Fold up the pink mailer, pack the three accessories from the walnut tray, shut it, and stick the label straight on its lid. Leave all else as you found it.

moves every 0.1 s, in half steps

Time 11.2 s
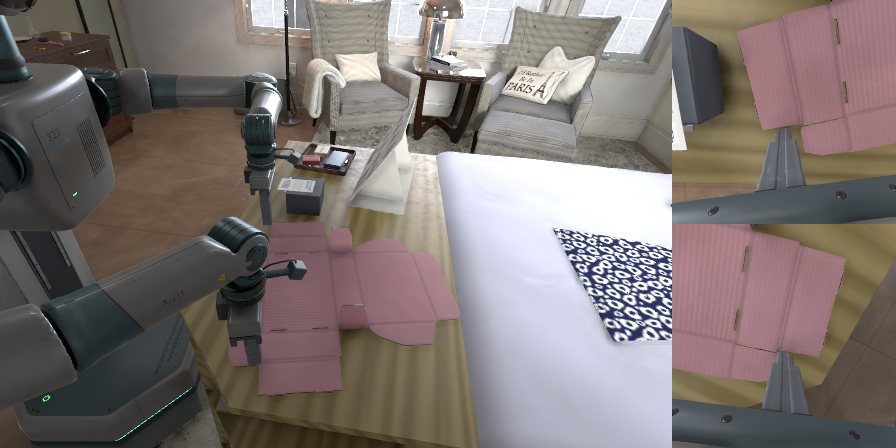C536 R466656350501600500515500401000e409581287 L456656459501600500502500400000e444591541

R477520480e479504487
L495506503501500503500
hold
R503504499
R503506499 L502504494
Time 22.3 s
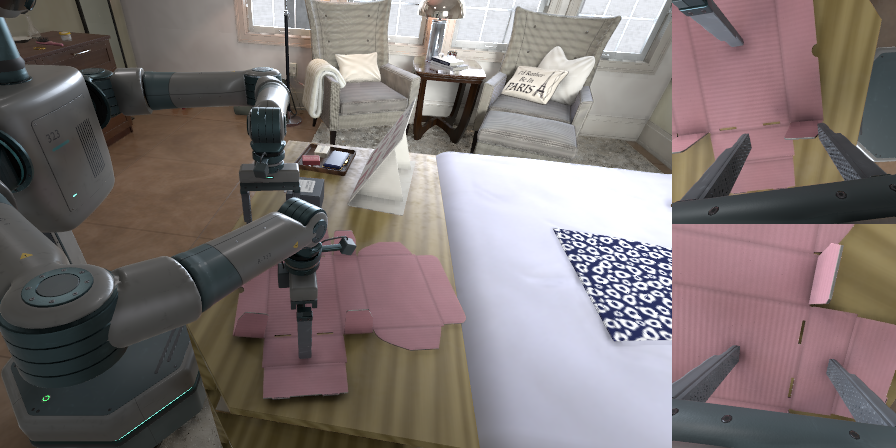C536 R488660375500600500511500401128e434584310 L468642431500600493401499489098e453581516

L600514510e499496502
L593534510
L581548510
L556550507502500494500
L529538501
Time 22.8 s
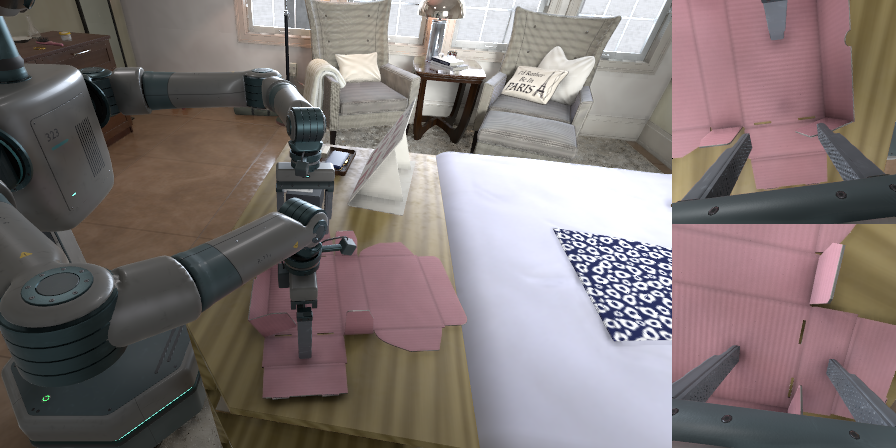C536 R488660375500600500511500401128e434584310 L486643433498600492401497488096e453581513

L493502496
L473468494502500494500
L505464497501500503500
L557476505499500510518
L594504508498502518500
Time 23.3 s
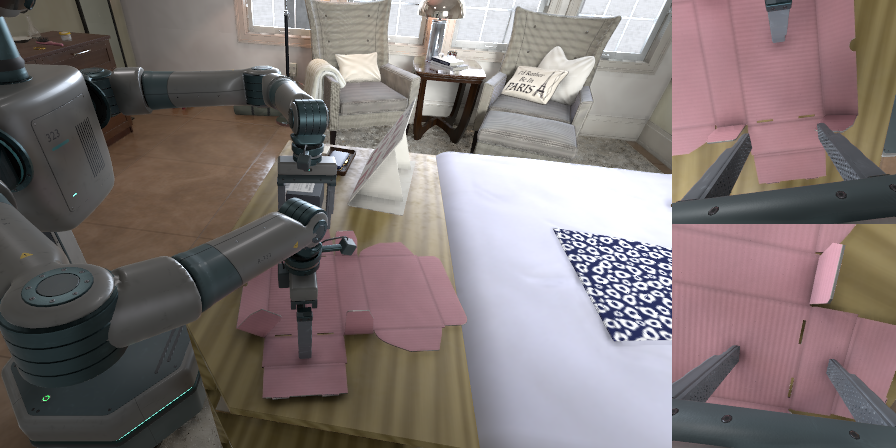C536 R488660375500600500511500401128e434584310 L487638433496600493401495488105e454579511

L604520509498502518523
L575538507498502514500
L537550503500500508500e503518484
L494536498
L467520498
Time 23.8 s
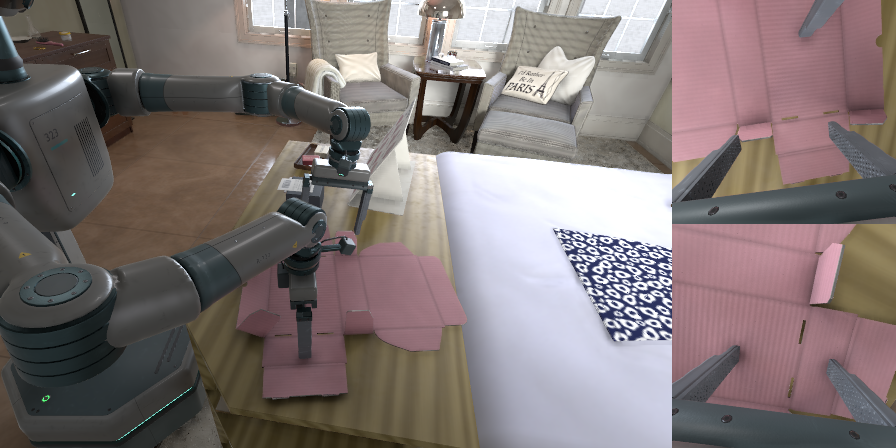C536 R488660375501600500511500401128e434584310 L500642435487599491402486489128e454582502

L430490489
L406486485
L400500484499502510500
L404514485500502515500e495512542
L418522489498502518500e497514530
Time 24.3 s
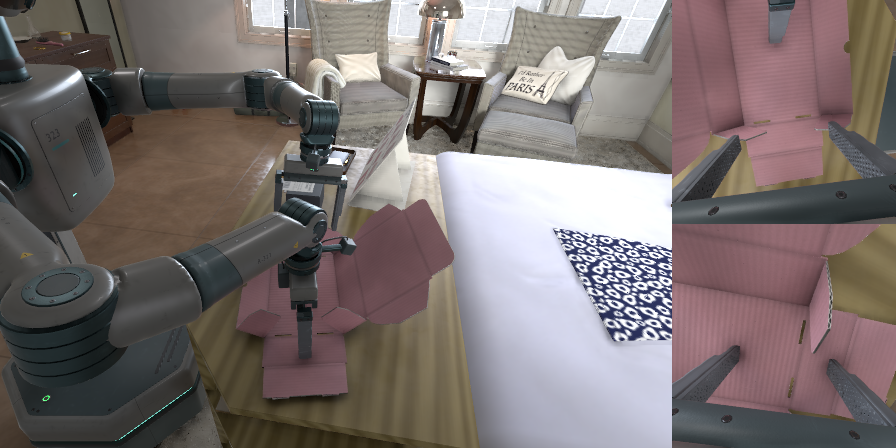C536 R488660375500600500511500401128e434584310 L484638433489599491401488489128e454581511

L432524489500502521500
L454528492500502506500
L475532494502500488500
L501524498502500480500
L521512500503500484500
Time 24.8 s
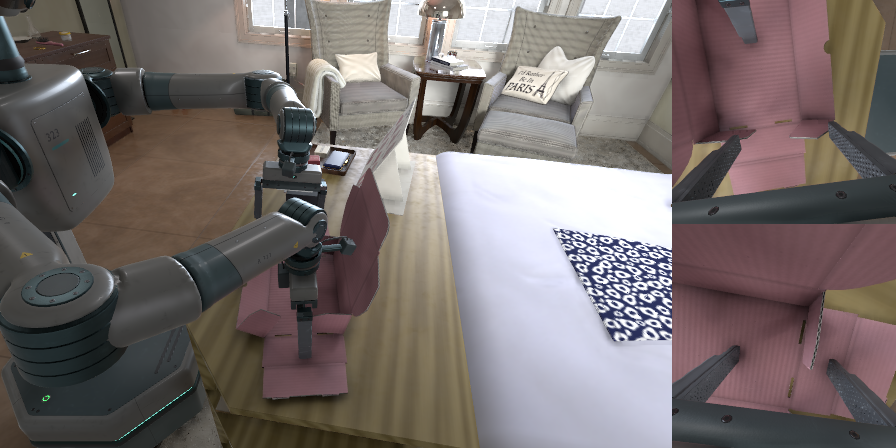C536 R488660375500600500511500401128e434584310 L475642432493599492401492489128e453582515

L535506502503500490500
L539506502503498490500
L531514501
R499526497500498500497 L521522500501500496495
R499496496501498498500 L511528499
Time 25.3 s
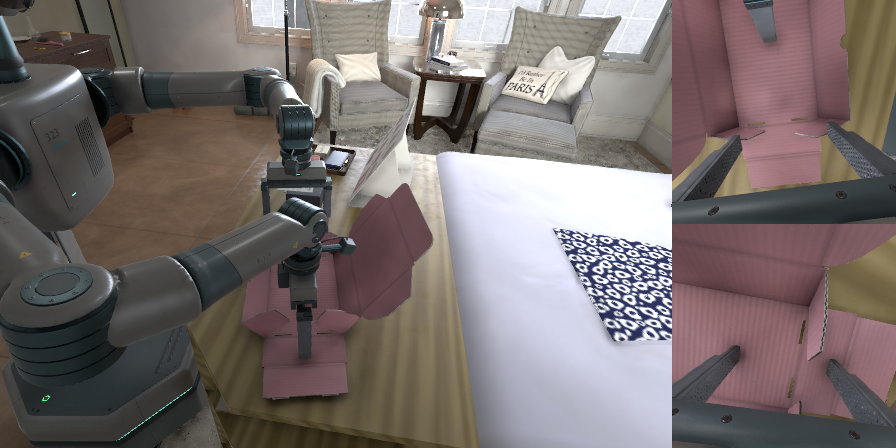C536 R488660375501600500511500401128e434584310 L481641432501600493401500488123e453580514

R500454494502498494486 L504532499501500503479
R504412489503500484500 L502538501
R503386484503500470468 L498536499501500503481
R504404459503502463500
R504430432504504461463 L498530499500500500485
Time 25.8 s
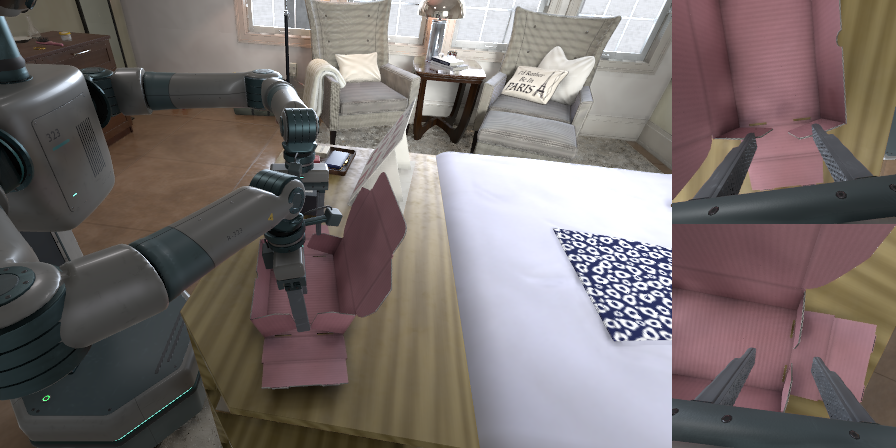C536 R488642372517599502511500401082e426577302 L482643432499600493401498488081e453581514

R505464403504506466500e408486419
R504488386504508468469
R506510380502508473500
R508526379502506480485 L499522497502500501500
R513540385502504488500
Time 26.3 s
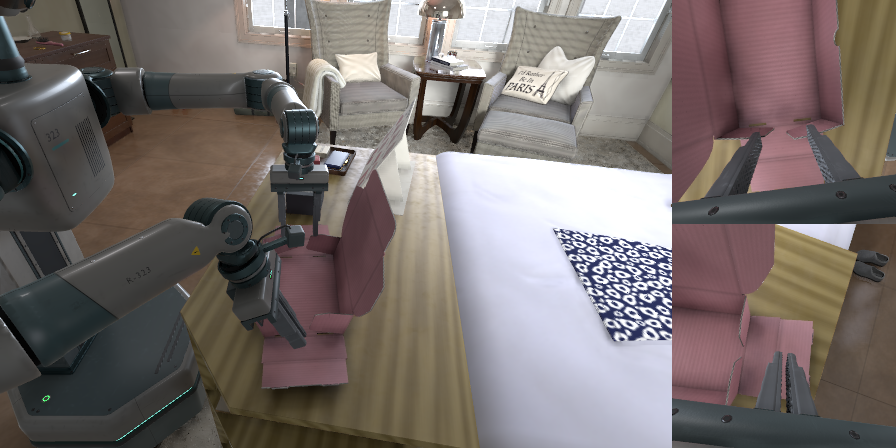C536 R489639347540592502506500400002e404578284 L482643432499600493401498488066e453582514

R516554390502502494495
R514576414
R510596442e478520489
R505580470
R504546487
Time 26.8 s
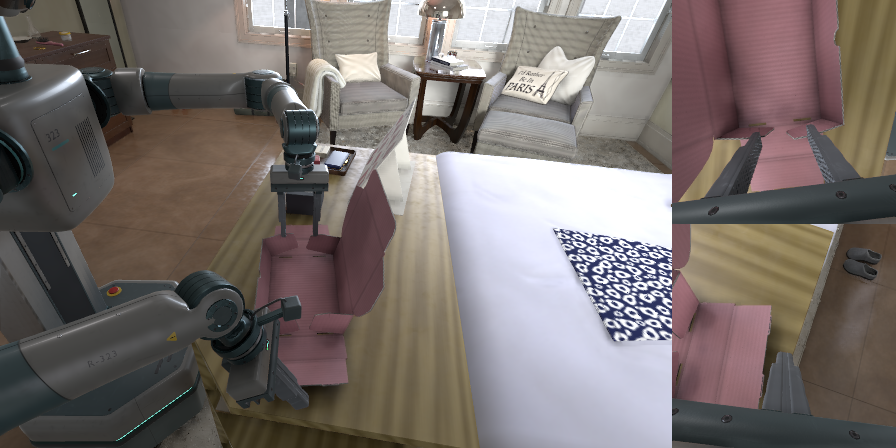C536 R491654330542591503505501400000e395584279 L482643432499600493401498488066e453582514

R504516495
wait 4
R503506499
hold
R504508499
hold
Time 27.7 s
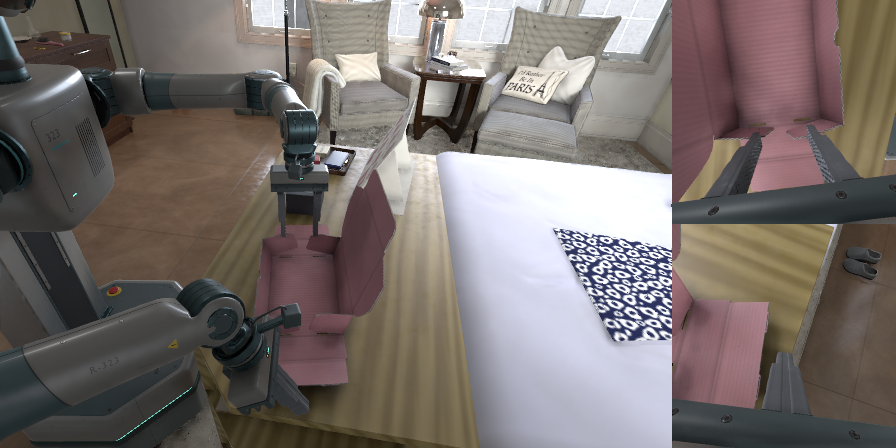C536 R491656329543590503505500400000e394584279 L482643432499600493401498488066e453582514

R503506499
hold
hold
R500498508499504502500 L501524498
R497492518497506501500 L504524499500500500490
R496490526497506501500
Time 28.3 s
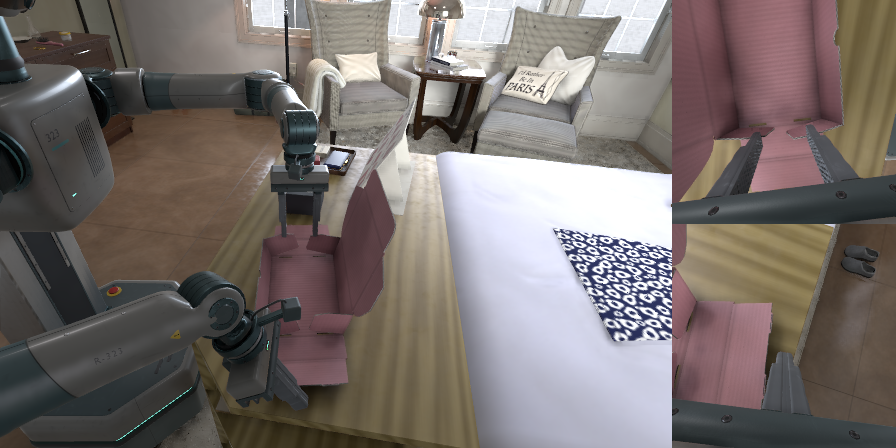C536 R490655332542591501503500400000e396584279 L482644432499600493401498488055e453582514

R498496527
R500492521
R500484515 L503518499
R501472517
R500462521502500501500
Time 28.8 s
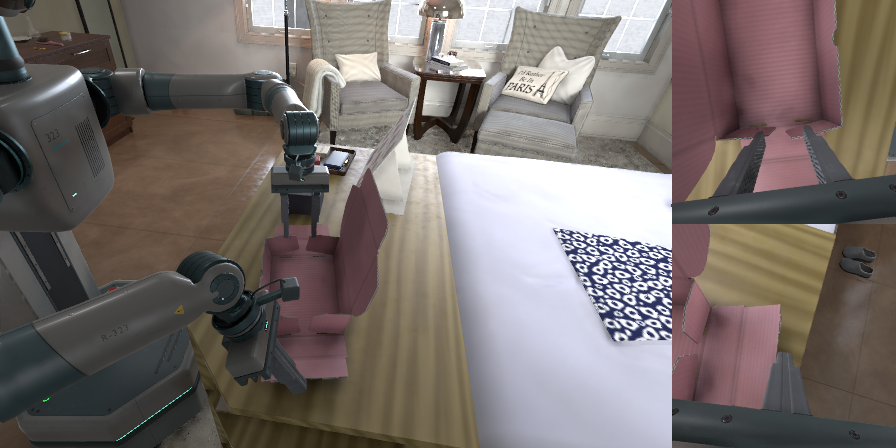C536 R489649336542591500501499400000e398583280 L482644432499600493401499488055e453582514

R501456532512500502500
R500452542524500503500
R497448562532500504500 L502520501
R496450580537500503500 L502524501501500503494
R496464595537498503500e509490505 L502530501501500504500
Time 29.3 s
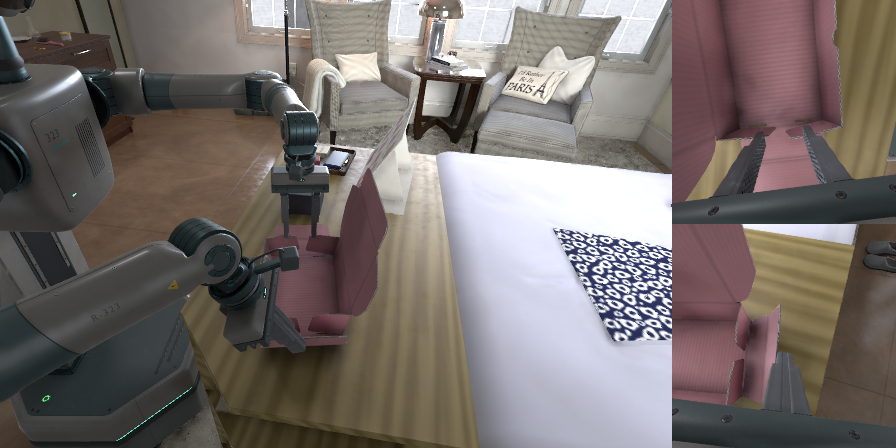C536 R488637349540590517501519402000e398580281 L482645432499600492401498488049e453583514

R494482599539498504525e511498505 L502536501502500507483
R494506586537496501500e502508501 L502536501502500507500
R494526572534494500540 L501532498500500506496
R498540554523492499500 L501532498
R502542547513490498500 L501528498
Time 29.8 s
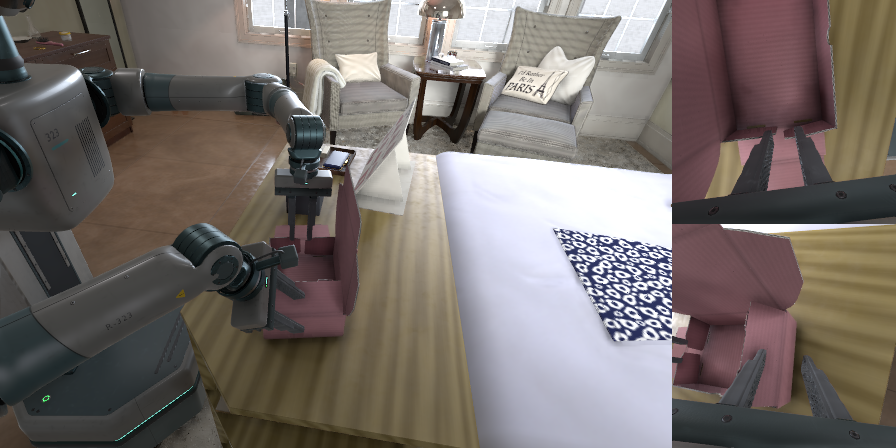C536 R487639366539583540505541409052e399583281 L482646432495600492401494489031e453584514

R502540540499492497500 L502528501502500501500
R501536536482494498496
R499532529469496499500
R500534519461498498493
R503540505457500497500
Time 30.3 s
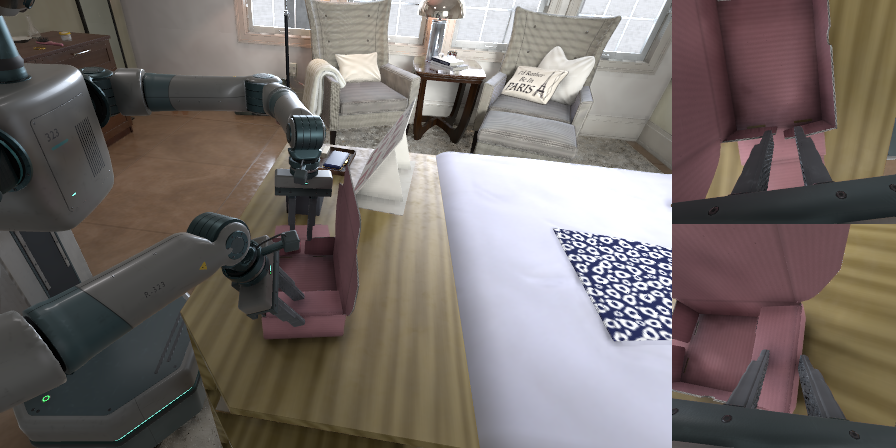C536 R486646373540588526508524403043e408584287 L482646432495600492401494489031e453584513

R505542497455500496500e565486546
R506534494468500496500e549486536
R506520495482500498500
hold
hold
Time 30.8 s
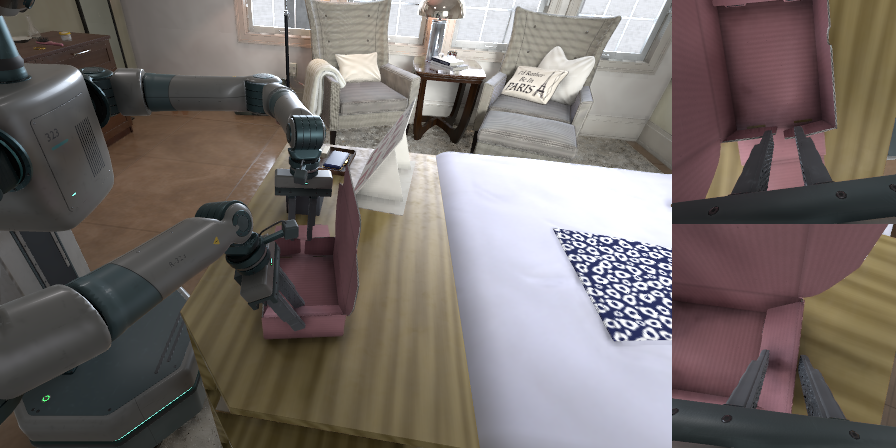C536 R486650373542590510509507401043e416582293 L482646432495600492401494489031e453584513

R504510495
R504512495
R504534493494500500500
R505562491485500500495
R504562489485500500500
R504542487489502501491 L501526498
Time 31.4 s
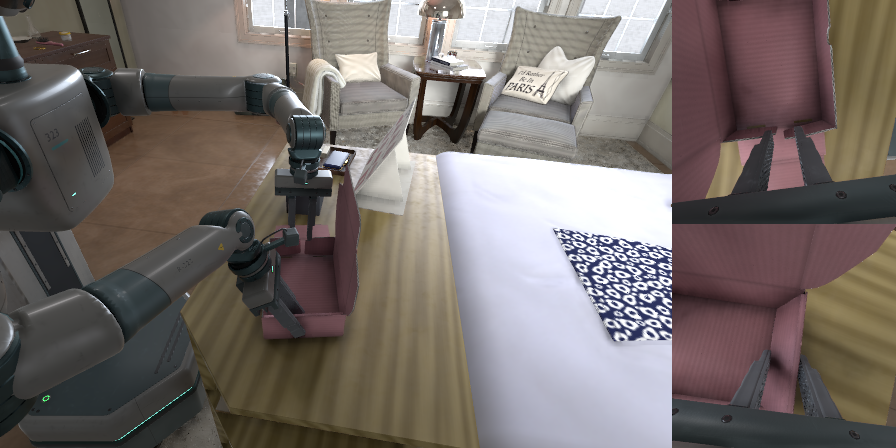C536 R487656373542591505509502400038e419585295 L482646432495600492401494489031e453584513

R505520485496502501500 L502518492
R504512487498500499469 L503508484
R505508485 L504490474499488502500
R505508483 L505476470495472503495e503480499
R505508485 L506470468492462504500
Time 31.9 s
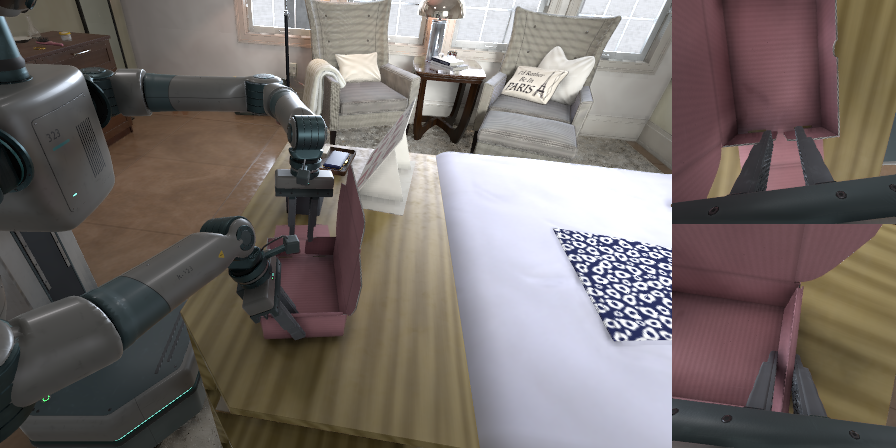C536 R487658371542591505509502400016e417586293 L483644429494599491402493482033e454583510

R504508489 L505472470491458503490
L506484468492458504500
L508490467492458504495
L507494463492458504500
L509494463491458503496
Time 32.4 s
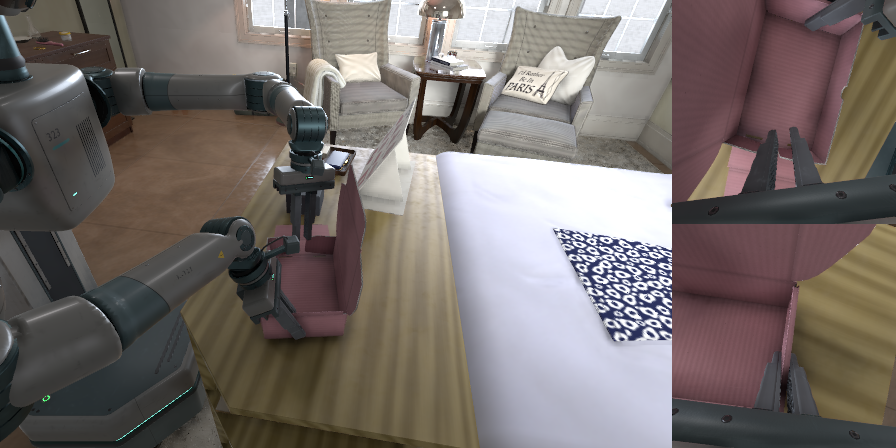C536 R487658370542591504509501400008e417585293 L484639422496598483414488451018e454582509

L510496461491458503500
L513496458491456503497
L516500448492456506500e502496486
L518502441492458506500
L522504436492458504500
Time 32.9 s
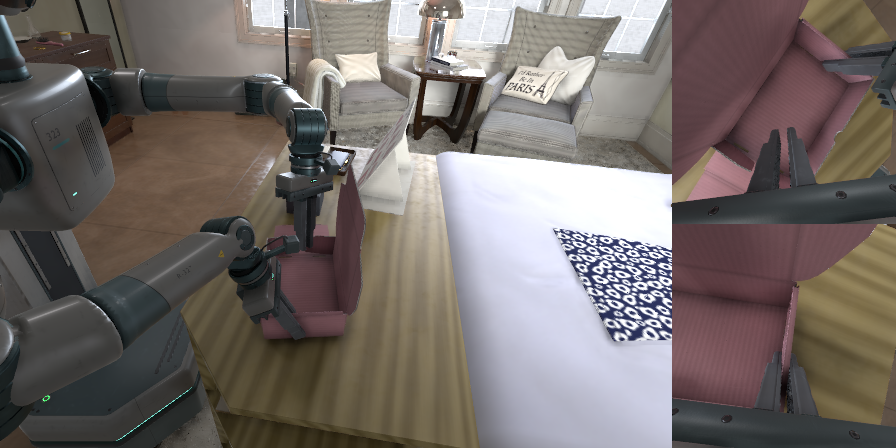C536 R487658370542591504509500400008e417585293 L487638412500597476436481426011e454582504

L523506434491458503496
L523506432491458503500
L523506432491458503495
L523508432492458504500
L523510432492458504500
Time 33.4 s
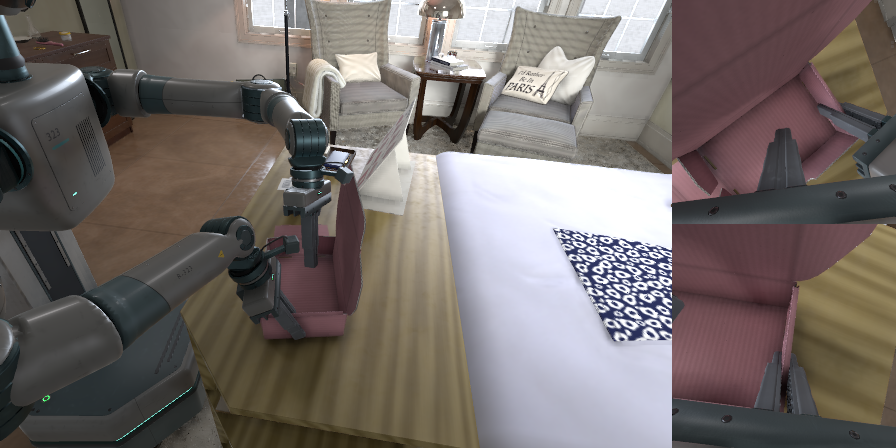C536 R487658369542591504509500400008e417585293 L491638398505595471461475411000e455583492

Re505500504 L524512422491458503500e497498449
L526514410491458501500
L526514397491456501500
L527518393492458504500
L519522420493470502500
